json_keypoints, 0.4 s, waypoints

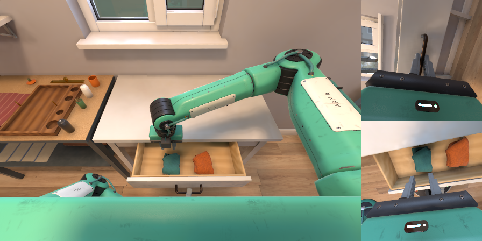R 393 49 848, 1 0 -100, 1 -100 0, 33. L 253 -37 692, 95 -26 -16, -17 0 -99, 10. Base. Head 0 53. Camera 127 0 1377, 60 0 -80, 0 -100 0
{"right": {"points": [391.5, 49.0, 967.5, 392.8, 75.8, 847.6, 393.2, 22.6, 847.5]}, "left": {"points": [139.2, -4.9, 711.5, 250.8, -36.5, 677.1, 255.9, -36.5, 706.4]}, "base": [0.0, 0.0, 0.000], "head": [-0.002, 0.927]}

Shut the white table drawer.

{"right": {"points": [390.9, 47.4, 967.7, 392.0, 74.0, 847.7, 392.5, 20.8, 847.7]}, "left": {"points": [147.9, -4.8, 711.2, 259.8, -36.4, 679.0, 264.1, -36.4, 703.5]}, "base": [0.1, 0.0, 0.000]}
